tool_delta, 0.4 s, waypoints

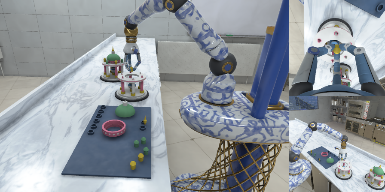R -67 324 1098, 1 100 -1, -98 1 20, 14, tips 0 -14 146, 13 8 146, -13 8 146. Base. Camera 509, 1 41 91, 100 -2 0

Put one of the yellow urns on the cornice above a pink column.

R411530493499499500487t500504499i495497498m505496497
